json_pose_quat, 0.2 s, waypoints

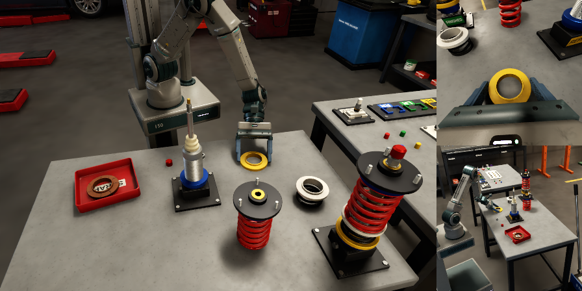R 556 152 16, 68 -35 -64, -46 -89 0, 91. Base. Camera 1134 -256 618, -71 34 -62, 43 90 0
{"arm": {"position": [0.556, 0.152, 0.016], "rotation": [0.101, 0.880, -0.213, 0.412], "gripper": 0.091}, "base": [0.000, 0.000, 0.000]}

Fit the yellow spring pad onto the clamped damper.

{"arm": {"position": [0.558, 0.149, 0.047], "rotation": [0.104, 0.881, -0.216, 0.407], "gripper": 0.081}}
